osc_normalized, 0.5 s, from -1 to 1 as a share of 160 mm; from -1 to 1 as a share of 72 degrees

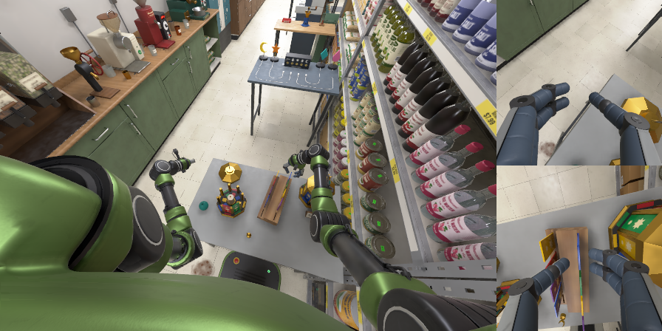R 640 -91 173, 1 2 -100, -10 -99 -2, 27, tips 0 -22 145, 12 22 146, -12 22 146. L 510 512 211, 51 35 -79, 59 -81 2, 27, tips 0 23 146, 12 -22 147, -12 -21 147. Base. Camera 102 20 1006, 52 15 -84, 27 -96 0

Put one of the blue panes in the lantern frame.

[-0.003, 0.004, -0.027, 0.000, 0.000, 0.000, 0.59, 0.000, 0.015, 0.004, 0.000, -0.017, 0.000, 0.000, -0.019, 0.000, -0.001, -0.002, 0.001, 0.000, 0.000, 0.000, 0.56, 0.000, 0.000, 0.000, 0.000, 0.000, 0.000, 0.000, 0.000, 0.000, 0.000, 0.000, 0.000]
